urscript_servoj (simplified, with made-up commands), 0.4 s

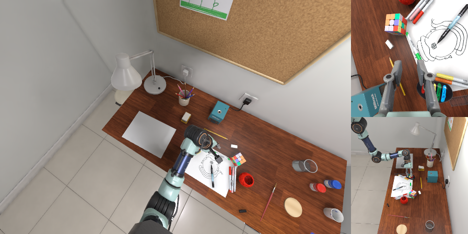R joints -3 9 98 -34 -95 -69, 431 -109 880, 17 -54 -82, -87 32 -39, 30. Torso joints 323. Base. Camera 248 28 1580, 31 18 -93, 50 -86 0
servoj([-0.0438, 0.1532, 1.7058, -0.5858, -1.6660, -1.1962])
rq_move(174)
set_torso([0.323])
set_base([0.000, 0.000, 0.0000])

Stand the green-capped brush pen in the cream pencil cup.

servoj([-0.1516, 0.2235, 1.4359, -0.7214, -1.6539, -1.4441])
rq_move(162)
